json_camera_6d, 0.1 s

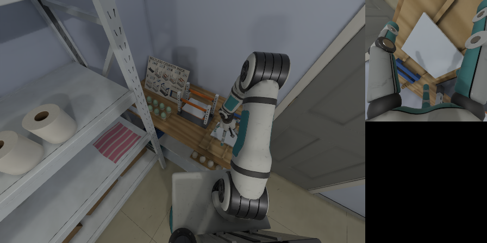R 321 64 987, 29 49 82, -67 -51 54, 158, tips 0 -90 147, 113 -37 129, 53 72 147, -53 73 147, -113 -37 129. Base. Camera 952, 0 -57 -82
{"arm": {"position": [0.321, 0.064, 0.987], "rotation": [-0.685, 0.707, -0.179, -0.667, -0.509, 0.544], "gripper": 0.158, "thumb": [0.000, -0.090, 0.147], "index": [0.113, -0.037, 0.129], "middle": [0.053, 0.072, 0.147], "ring": [-0.053, 0.073, 0.147], "little": [-0.113, -0.037, 0.129]}, "base": [0.000, 0.000, 0.000]}

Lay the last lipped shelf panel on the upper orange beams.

{"arm": {"position": [0.324, 0.060, 0.990], "rotation": [-0.881, 0.471, -0.046, -0.408, -0.707, 0.578], "gripper": 0.158, "thumb": [0.000, -0.090, 0.147], "index": [0.113, -0.037, 0.129], "middle": [0.052, 0.072, 0.147], "ring": [-0.052, 0.073, 0.147], "little": [-0.113, -0.037, 0.129]}, "base": [0.000, 0.000, 0.000]}
